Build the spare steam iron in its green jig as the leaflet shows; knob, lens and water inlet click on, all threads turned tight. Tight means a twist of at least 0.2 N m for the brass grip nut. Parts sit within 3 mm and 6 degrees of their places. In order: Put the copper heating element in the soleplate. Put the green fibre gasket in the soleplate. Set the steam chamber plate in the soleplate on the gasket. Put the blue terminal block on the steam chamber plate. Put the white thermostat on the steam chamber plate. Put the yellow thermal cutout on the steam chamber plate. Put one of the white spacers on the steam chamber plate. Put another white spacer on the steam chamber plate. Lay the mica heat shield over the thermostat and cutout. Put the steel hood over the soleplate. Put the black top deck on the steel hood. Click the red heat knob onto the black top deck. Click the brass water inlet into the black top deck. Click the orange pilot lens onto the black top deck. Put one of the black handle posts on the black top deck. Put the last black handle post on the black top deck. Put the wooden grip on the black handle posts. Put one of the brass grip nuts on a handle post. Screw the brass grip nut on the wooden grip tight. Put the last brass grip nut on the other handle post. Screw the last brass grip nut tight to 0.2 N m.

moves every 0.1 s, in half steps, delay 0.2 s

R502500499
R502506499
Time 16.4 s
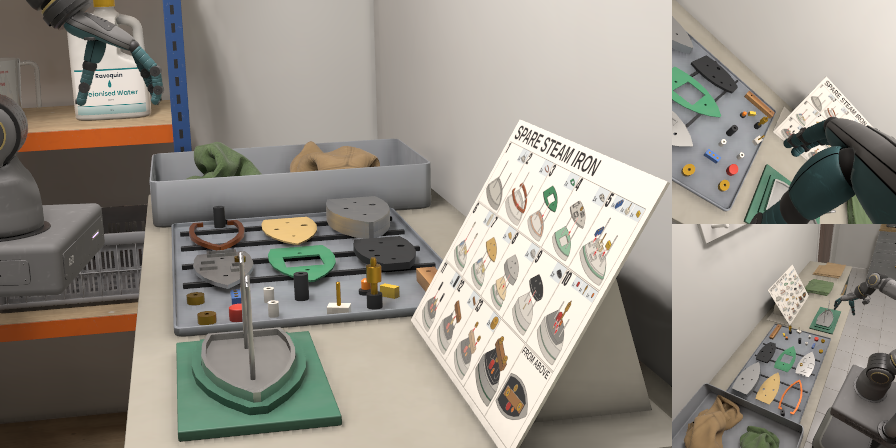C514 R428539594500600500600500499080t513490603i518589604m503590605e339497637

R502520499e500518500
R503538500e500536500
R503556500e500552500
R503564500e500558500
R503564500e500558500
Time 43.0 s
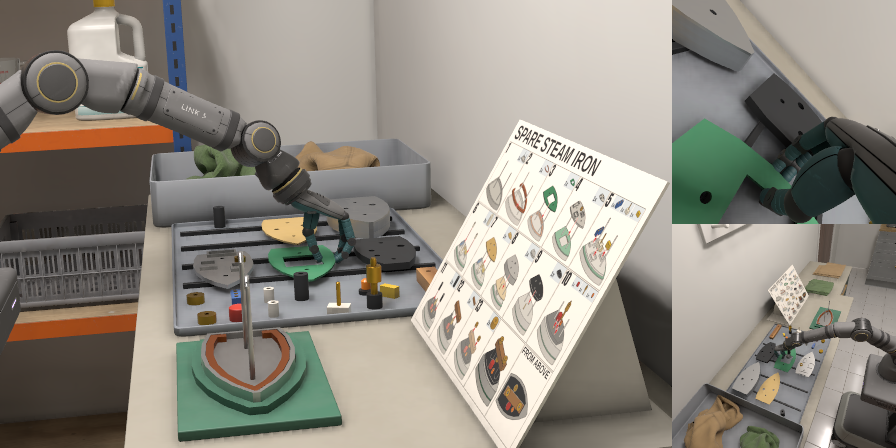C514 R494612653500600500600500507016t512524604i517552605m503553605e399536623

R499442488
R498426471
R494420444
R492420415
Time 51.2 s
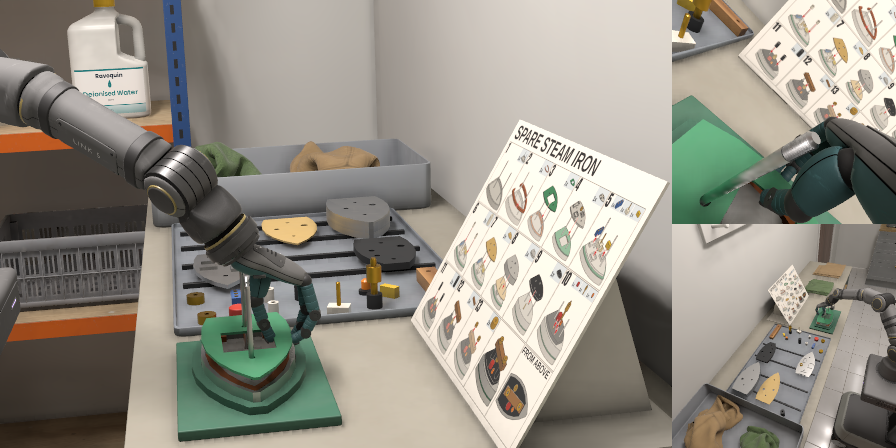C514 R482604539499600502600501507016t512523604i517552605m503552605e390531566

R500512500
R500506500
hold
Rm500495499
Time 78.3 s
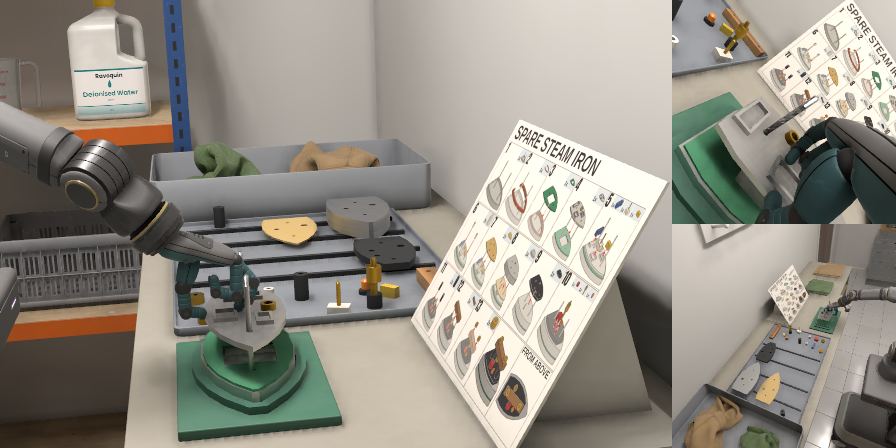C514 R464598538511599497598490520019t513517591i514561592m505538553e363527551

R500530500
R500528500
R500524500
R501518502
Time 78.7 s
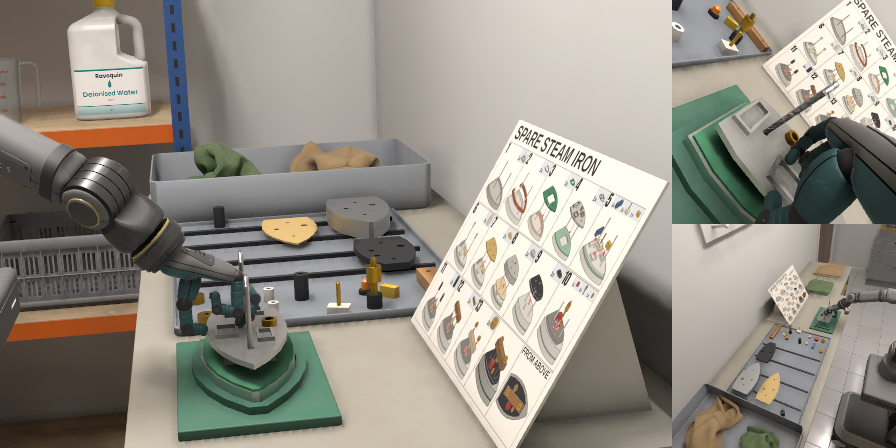C514 R464602538511599497598490519019t513517591i514561592m505538553e364529550

R501510502
hold
hold
hold
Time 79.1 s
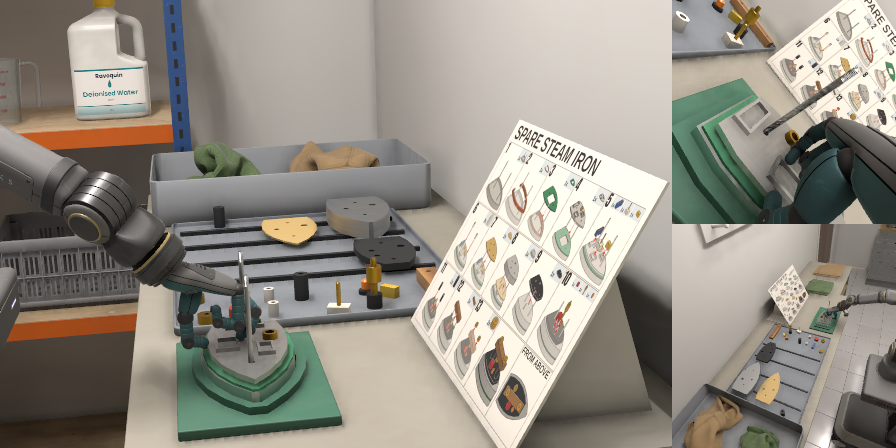C514 R464606538511599497598490519019t513517591i514561592m505538553e365530549

R500500500t501510497i502489496
Rt500503499i500496499
Rt500499500i500501500
Rt500498500i500502500
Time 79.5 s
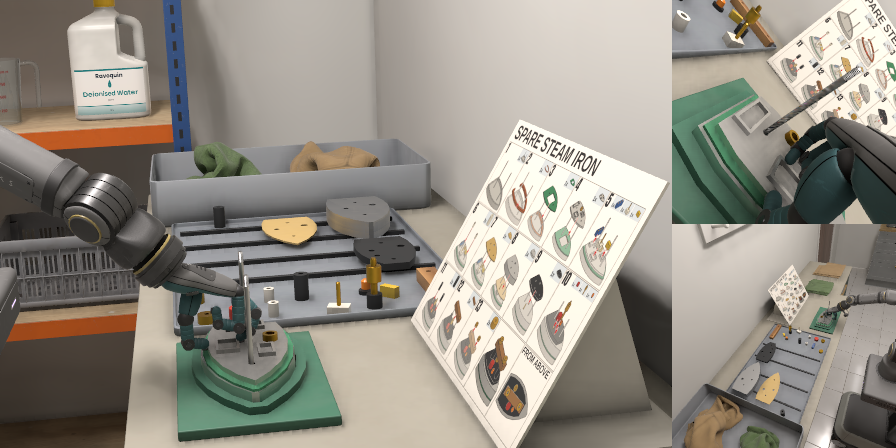C514 R464606538511599497598490519020t513517591i514561592m505538553e365530549

Rt500497500i500503500
Rt499496500i499505500m500499503
Rt500497500m500499506
Rm500499506
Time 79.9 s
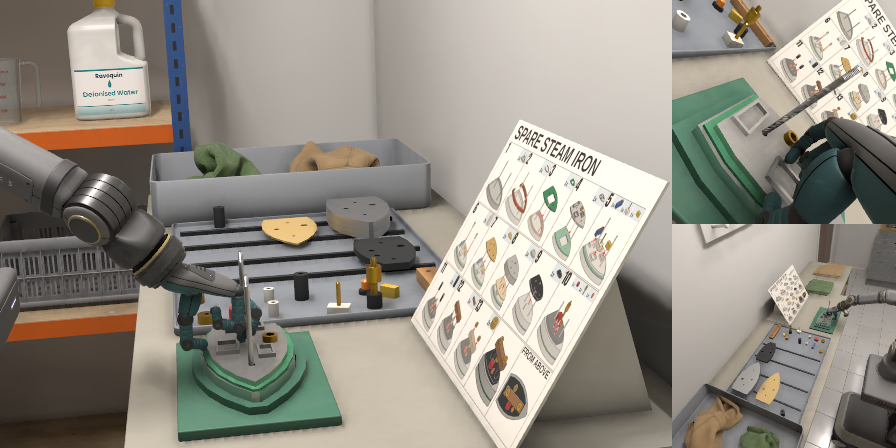C514 R464606538511599497598490519023t513515591i514563592m505538553e365530549

Rm500500505
Rm500500504
hold
hold
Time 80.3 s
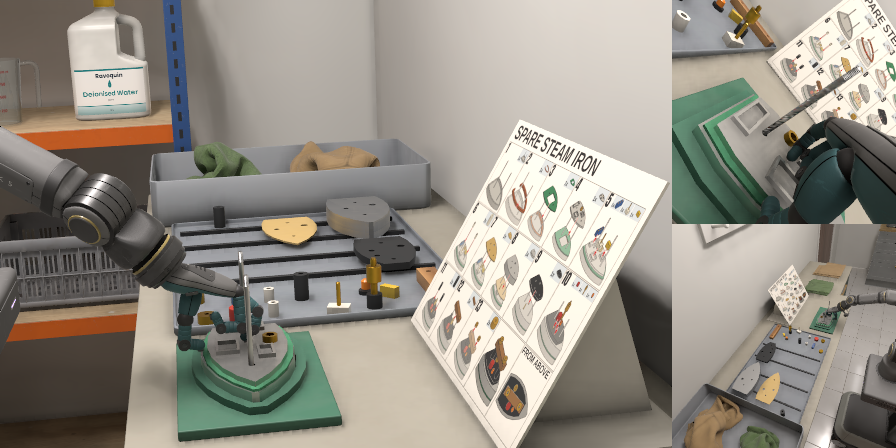C514 R464606538511599497598490519026t513513591i513566592m505537560e365530549

R501486502
R501468502
R501442502
R500422500e491466527
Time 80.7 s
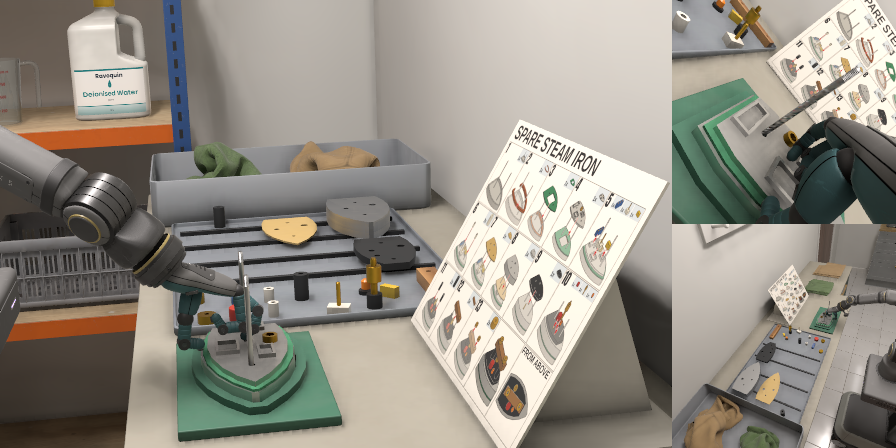C514 R464605538511599497598490519026t513513591i513566592m505537562e364530549

R500408500
R501402502
R501412504
R500428503
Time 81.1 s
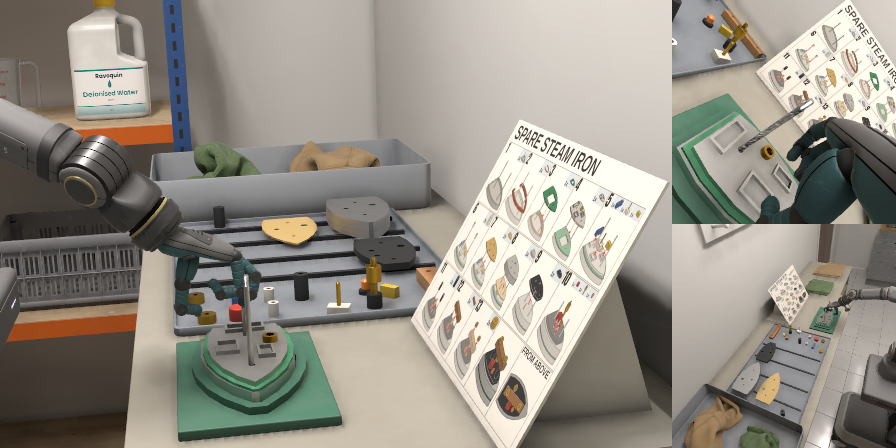C514 R464594538511599497598490519026t513513591i513566592m505537562e363526552

R501452502
hold
hold
hold
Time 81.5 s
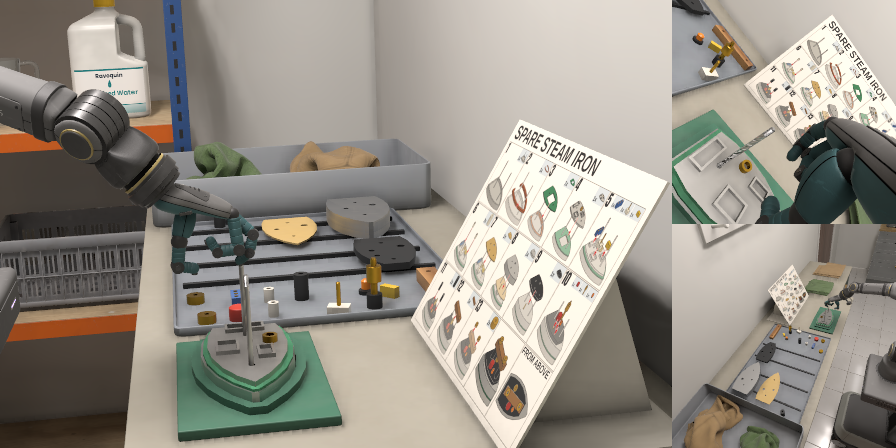C514 R464582538511599497598490519026t513513591i513566592m505537562e362521556

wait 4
R500502500
hold
hold
hold
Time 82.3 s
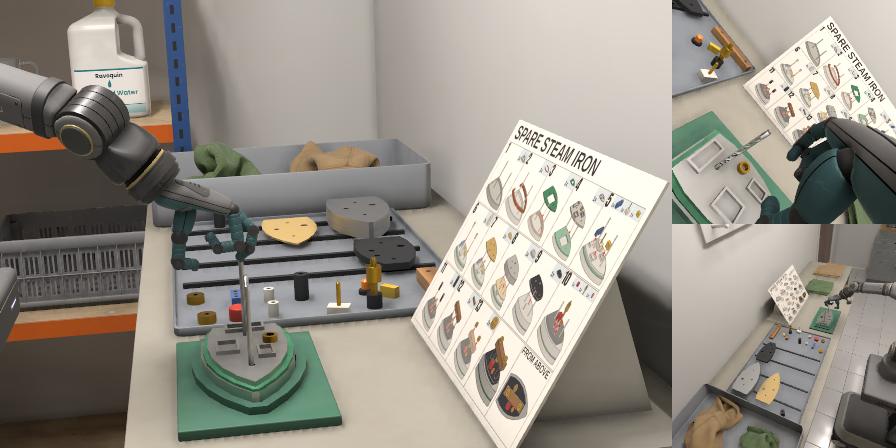C514 R464582538511599497598490519026t513513591i513566592m505537562e362521556

hold
Rt500499503i499503504
Rt501493510i499510511
Rt503485513i500517512
Rt502481509i501518507
Rt499485503
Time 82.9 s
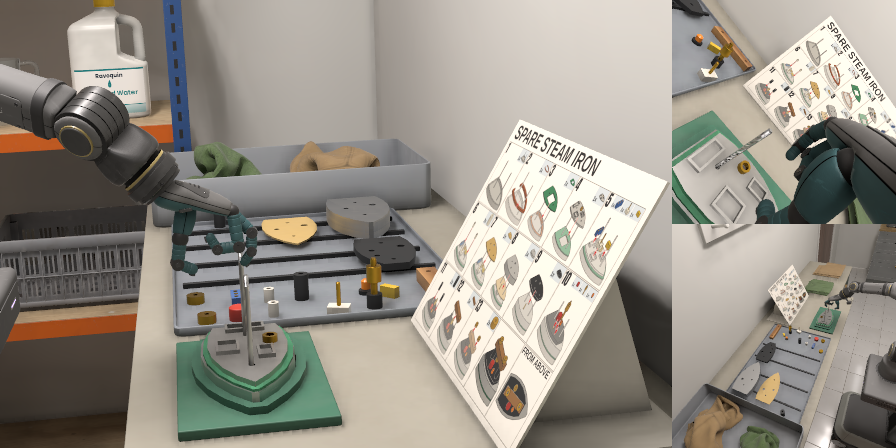C514 R464582538511599497598490519040t514505601i512578603m505537562e362521556

hold
Rt498496499
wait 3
R503490500
R501482502
R501480502
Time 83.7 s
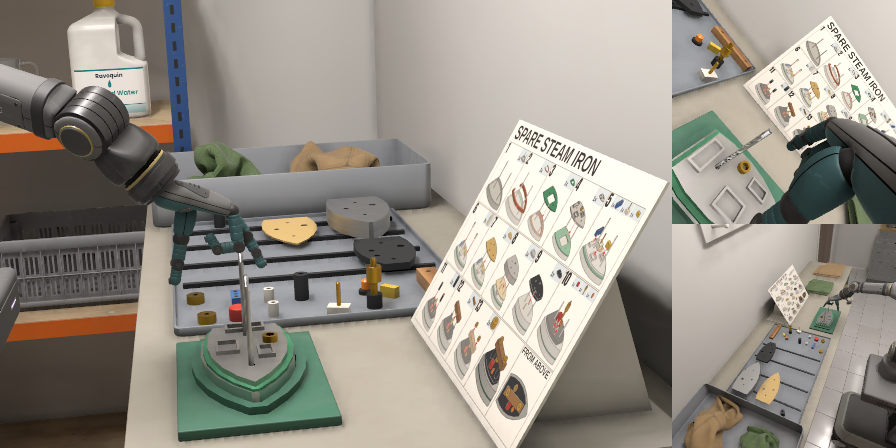C514 R464582538511599497598490519061t513489603i513589604m505537562e362521556

R500488500
hold
hold
hold
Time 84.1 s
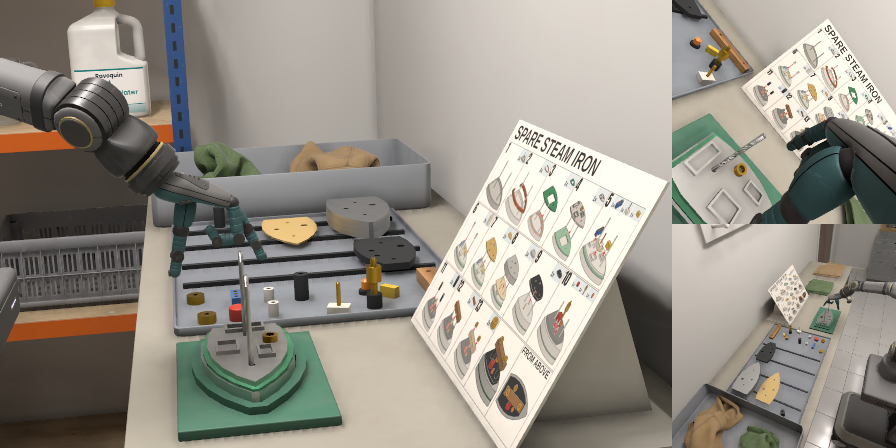C514 R464580538511599497598490519061t513489603i513589604m505537562e361521557

hold
R499494498500502500500
R493478495500506500500
R484454490503514500500
R473426485506522501500e473472527
R462400484508532501500e463464540
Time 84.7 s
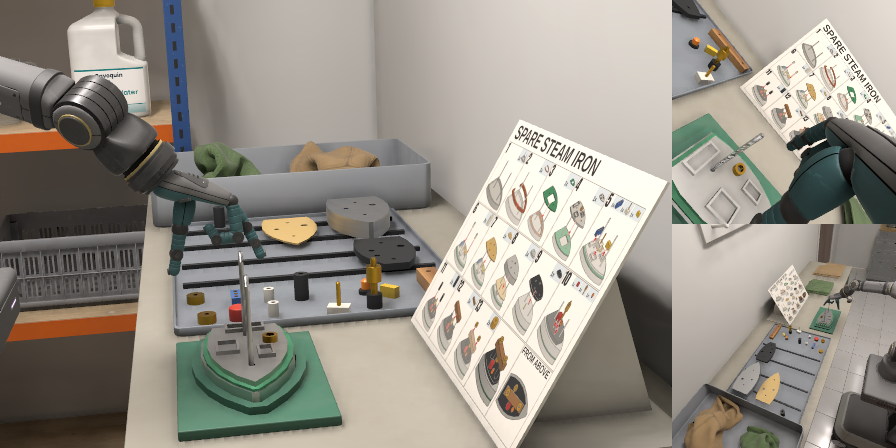C514 R464579538511599497598490519061t513489603i513589604m505537562e361521557

R452380487510540503500e457458552
R443366496509548505500e457454572
R439360513509556508500e462450588
R445362540507562512500e476452608
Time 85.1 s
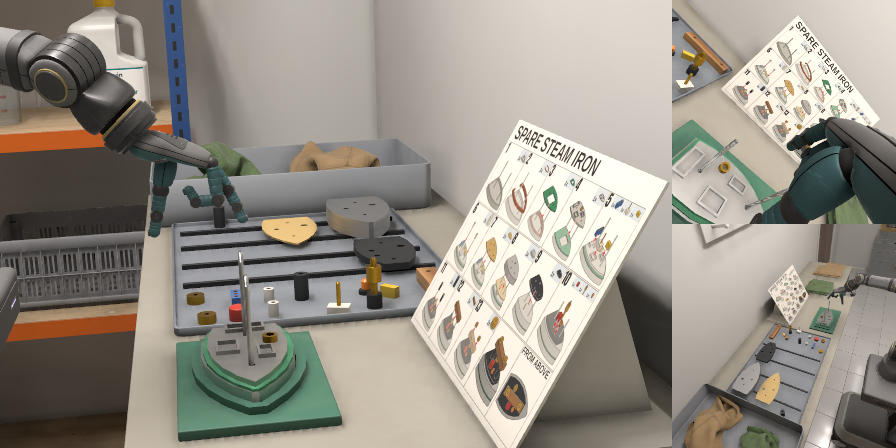C514 R457563535510599500599490500061t513489603i513589604m505537562e354513565

R463376575504566515500e494456622
R488402614501564517500e517466629
R516438643495560519500
R536478662492556522500
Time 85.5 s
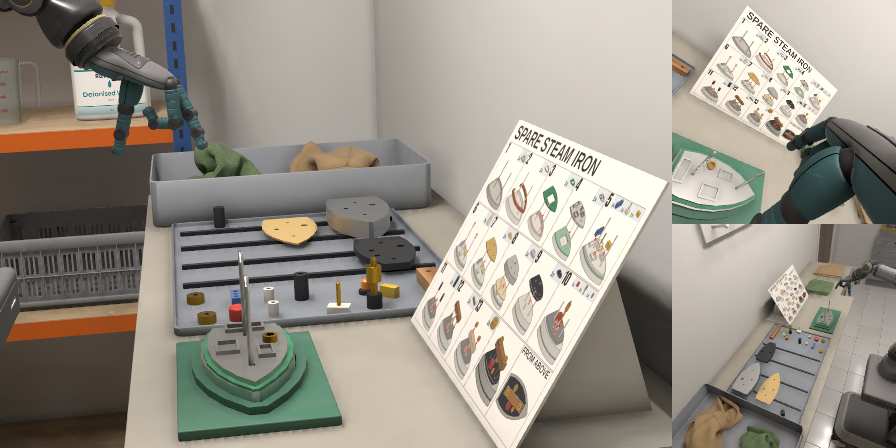C514 R449541542505600500594496467061t513489603i513589604m505537562e351506583

R550518670489554521500e569504611
R554556669487554523500e579514601
R554590659486556521500e588526586
R550622641486556521500e594536574
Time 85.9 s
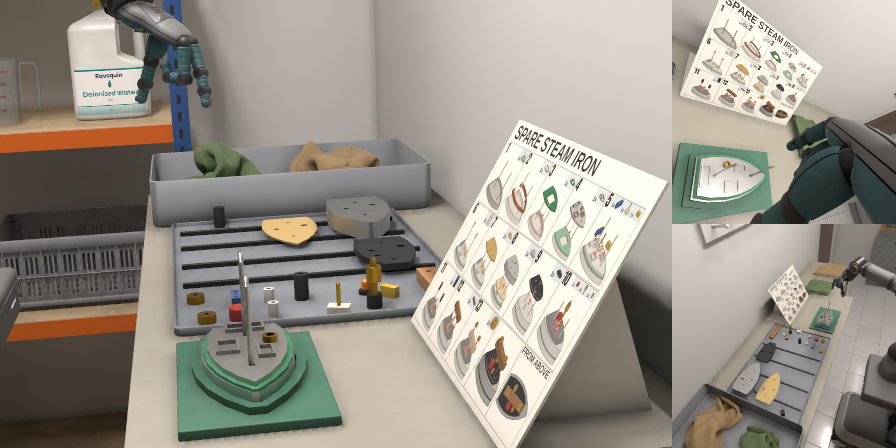C514 R453537567493600496580503440061t513489603i513589604m505537562e361506602

R542644625486554518500e597546559
R531656608488552517500e594552545
R518658590488550514500e592554532
R507654576489548511500e584554520
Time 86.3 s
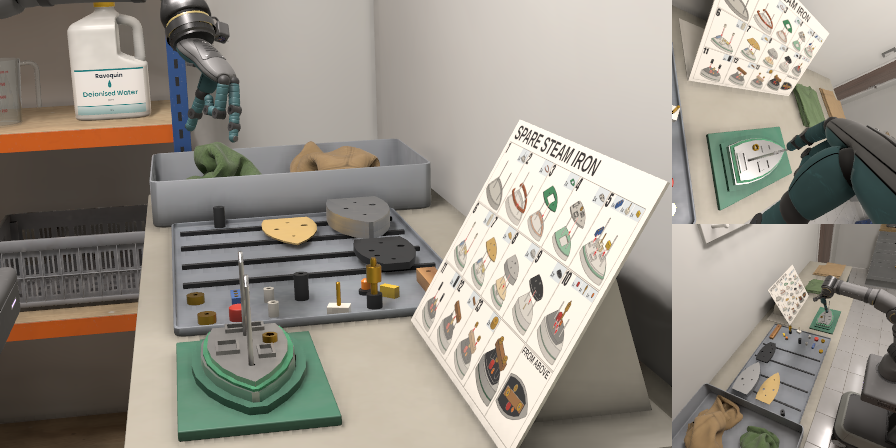C514 R461555589480598492558505419061t513489603i513589604m505537562e376512612

R497644561490546510500e577554511
R491628550492540509500e568552502
R488610540493536508500e559548497
R486590531495530507500e546540494
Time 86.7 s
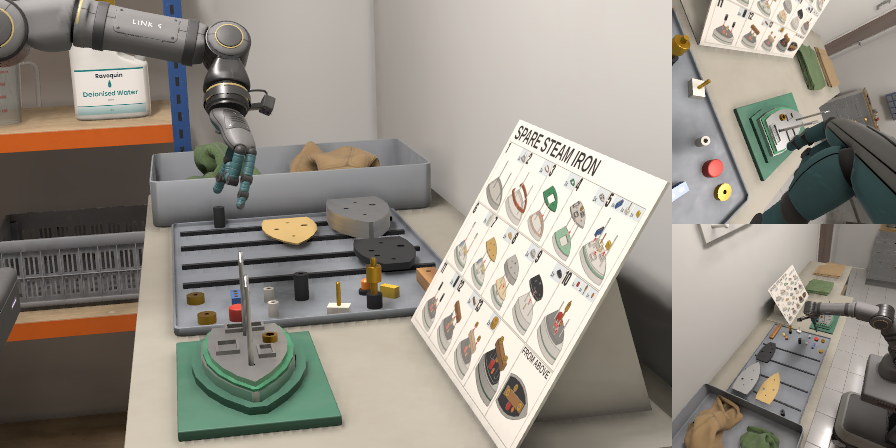C514 R461579601471595492534502406061t513489603i513589604m505537562e389520615

R487570523495524504500e535532493
R490548516497516502500e525522493
R493528508e513514494
R497514502
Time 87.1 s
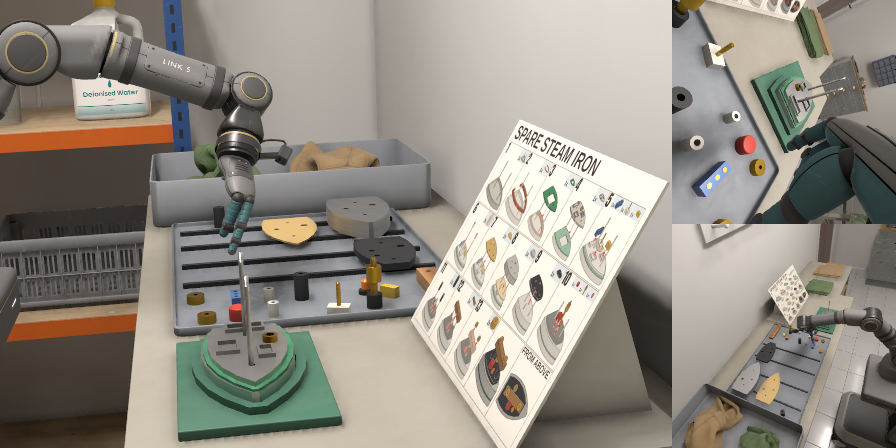C514 R459594606467594494519500402061t513489603i513589604m505537562e395526614

hold
hold
hold
R499506498503502500500t500504501i500490501
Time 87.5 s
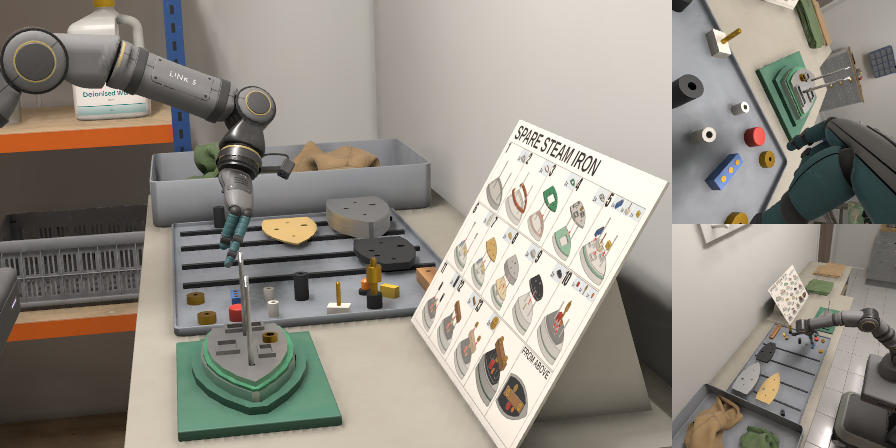C514 R459596607466594494516500401061t513489603i513589604m505537562e396527614

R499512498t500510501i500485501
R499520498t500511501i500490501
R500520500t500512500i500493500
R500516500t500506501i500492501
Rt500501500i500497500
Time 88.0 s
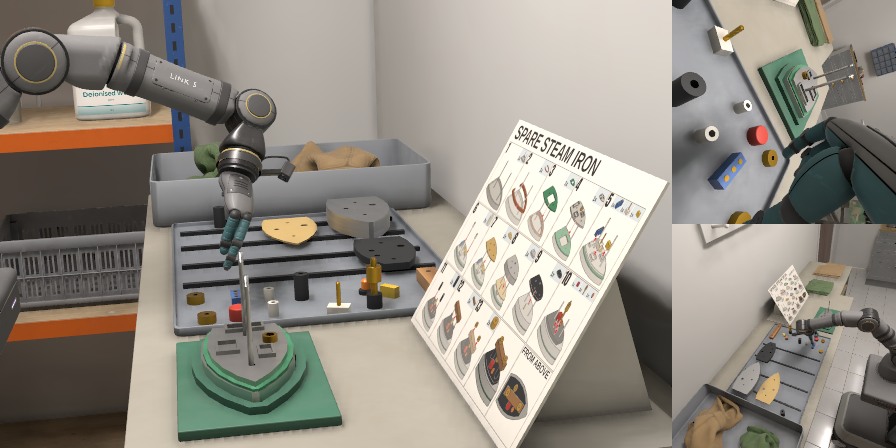C514 R458598607466594495515501401046t513498605i513576605m505537562e396527614

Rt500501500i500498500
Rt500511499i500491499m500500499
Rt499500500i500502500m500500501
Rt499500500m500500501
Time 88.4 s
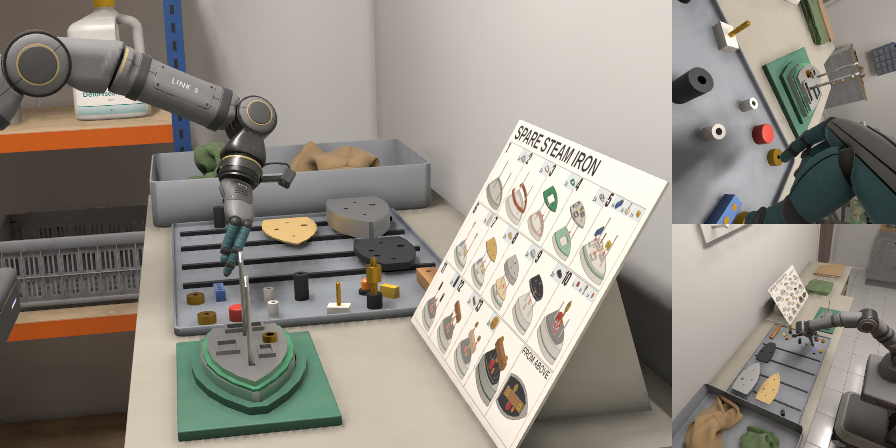C514 R458600607466594495515501401037t513504605i513570605m505537562e397528614

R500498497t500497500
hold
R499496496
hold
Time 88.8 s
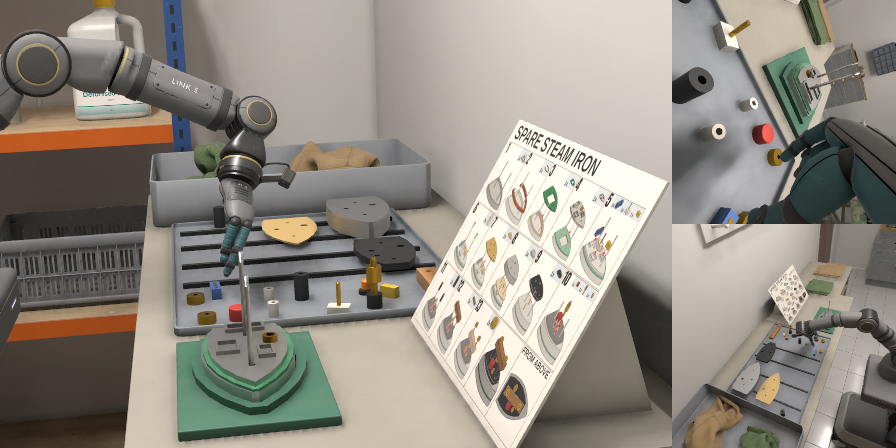C514 R458600607466594495515501401036t512506605i513572605m505537563e397528614

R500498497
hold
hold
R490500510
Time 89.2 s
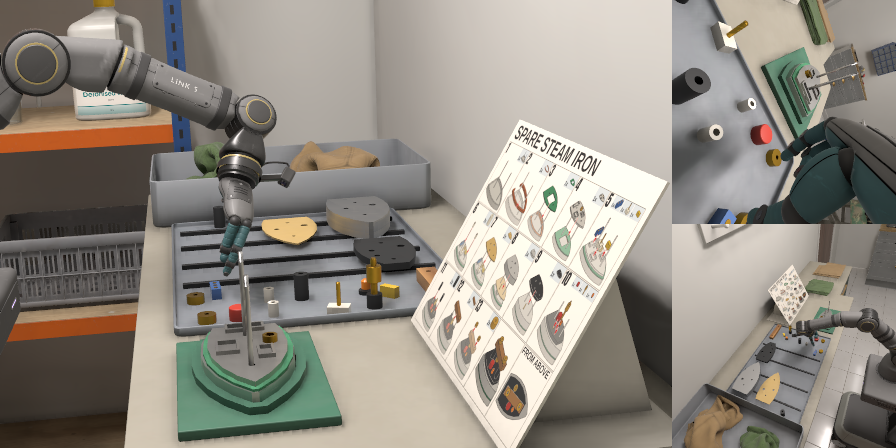C514 R458600607466594495515501401036t513506605i513573605m505537563e397528614

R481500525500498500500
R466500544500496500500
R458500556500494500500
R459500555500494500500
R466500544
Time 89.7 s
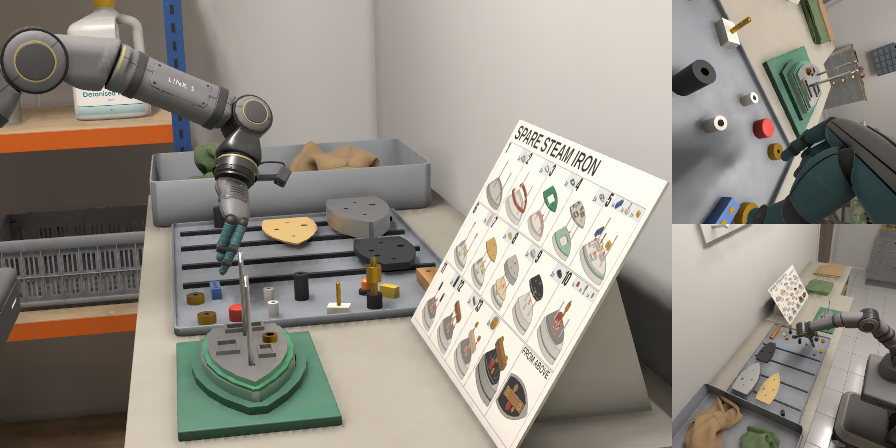C514 R455600611466594495516501401036t513506605i513573605m505537563e394526615

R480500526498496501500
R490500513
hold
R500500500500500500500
